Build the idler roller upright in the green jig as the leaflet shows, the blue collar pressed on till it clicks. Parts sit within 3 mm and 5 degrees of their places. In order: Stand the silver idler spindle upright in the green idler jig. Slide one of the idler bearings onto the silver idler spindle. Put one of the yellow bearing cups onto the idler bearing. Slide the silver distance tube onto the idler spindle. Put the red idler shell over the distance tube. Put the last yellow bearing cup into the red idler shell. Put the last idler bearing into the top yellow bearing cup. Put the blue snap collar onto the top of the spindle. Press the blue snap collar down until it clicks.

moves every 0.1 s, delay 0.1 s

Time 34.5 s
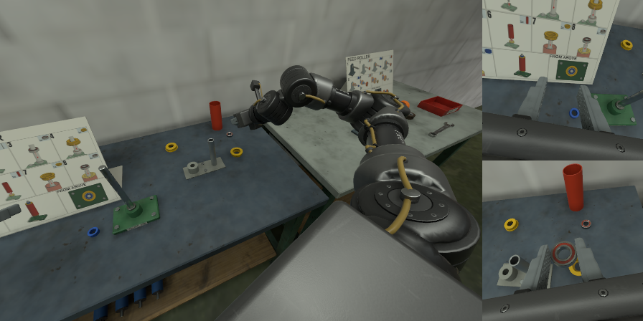C544 R494591398450557565579500561034e589562357 L368589303479556580597500525042e352570198 E461544

R447489458500481500500e464498514
R447489458500481500500e463494513
R448490458500482500500e463489512
R448490458500482500500e461489511
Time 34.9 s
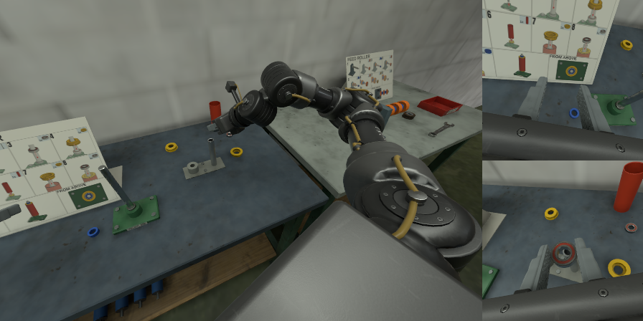C544 R474587382436557551562500578034e575561363 L368589303479556580597500525042e352570198 E461544

R448489458499482500500
R449489458499481500500
R449489458500481500500
R449489458500481500500
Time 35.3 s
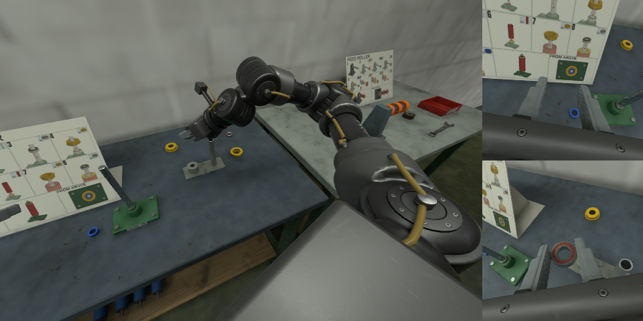C544 R454583366426557534542500591034e559558366 L368589303479556580597500525042e352570198 E461544

R449489457500482501500
R450489458500482501500
R450490458500482500500
R451490458500482500500
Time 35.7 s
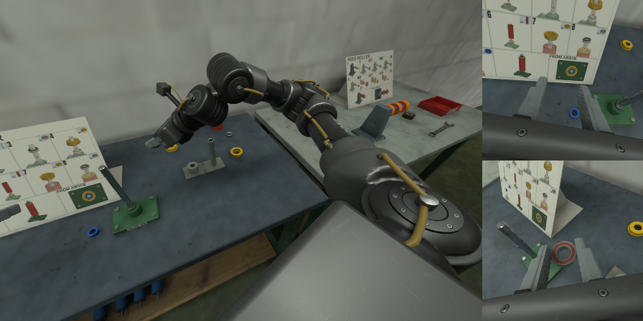C544 R434579350419557516519500598034e541558367 L368589303479556580597500525042e352570198 E461544

R451490458500482500500
R454491461500483501500
R465500470500487501500
R479510481500492500500
